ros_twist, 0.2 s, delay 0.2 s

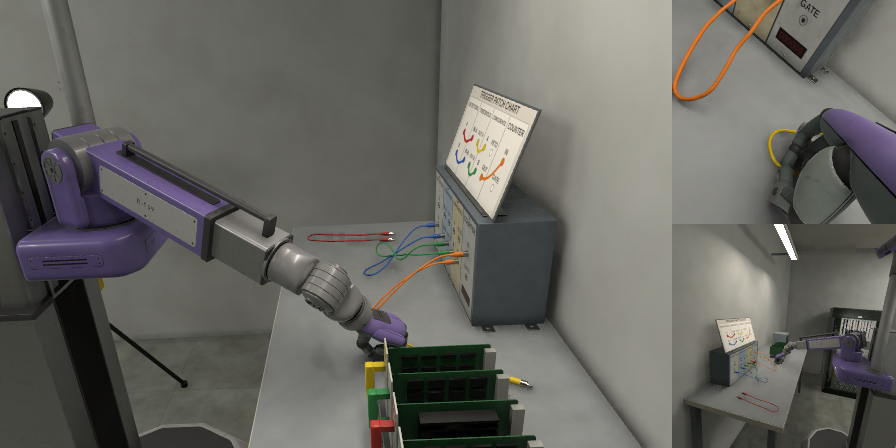R 625 -207 -6, -3 13 -99, 97 24 0, 0, tips 18 43 102, 20 55 103, 6 35 83, -8 31 75, -17 31 67. Base. Camera 563 -988 589, -2 93 -37, 100 0 -5

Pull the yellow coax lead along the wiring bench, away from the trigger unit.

twist: {linear: {x: -0.192, y: -0.043, z: 0.000}, angular: {x: 0.01, y: 0.00, z: 0.20}}
gripper: {position: 0.000}
thumb: {thumb_x: 0.000, thumb_y: 0.000, thumb_z: 0.000}
index: {index_x: 0.000, index_y: 0.000, index_z: 0.000}
middle: {middle_x: 0.000, middle_y: -0.001, middle_z: -0.011}
ring: {ring_x: 0.001, ring_y: -0.003, ring_z: -0.009}
little: {little_x: -0.001, little_y: -0.004, little_z: -0.013}
cmd_vel: {linear: {x: 0.000, y: 0.000}, angular: {z: 0.00}}
